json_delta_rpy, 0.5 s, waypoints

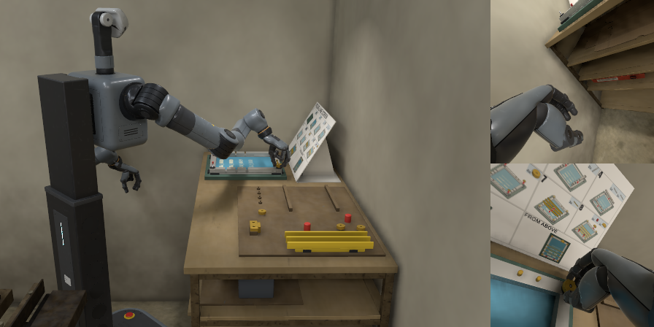R 681 -282 944, 0 0 -100, 47 -88 0, 16, tips 15 30 123, 25 64 124, 6 61 124, -14 43 56. L 290 261 788, 1 0 -100, -100 0 -1, 30, tips 17 -24 124, 26 -70 125, 6 -70 125, -13 -41 66. Base. Camera -864 -1547 1597, 69 65 -31, 69 -72 1

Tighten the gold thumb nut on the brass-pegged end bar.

{"right": {"position": {"x": 1.4, "y": 1.4, "z": 0.0}, "rotation": {"roll": 0.0, "pitch": 0.0, "yaw": -13.7}, "grip": 0.00, "thumb": {"thumb_x": 11.0, "thumb_y": 29.0, "thumb_z": -12.0}, "index": {"index_x": -0.9, "index_y": -14.5, "index_z": -4.8}, "middle": {"middle_x": 0.0, "middle_y": -9.1, "middle_z": -3.8}, "ring": {"ring_x": 0.2, "ring_y": -0.9, "ring_z": -0.1}}, "left": {"position": {"x": 0.9, "y": 1.0, "z": -0.8}, "thumb": {"thumb_x": 0.1, "thumb_y": 0.2, "thumb_z": 0.0}, "index": {"index_x": -0.2, "index_y": 0.9, "index_z": 0.0}, "middle": {"middle_x": 0.0, "middle_y": 0.1, "middle_z": -0.5}, "ring": {"ring_x": -0.2, "ring_y": -0.1, "ring_z": -0.5}}, "base": {"forward": 0.1, "left": 0.0, "turn_left": 0.0}}
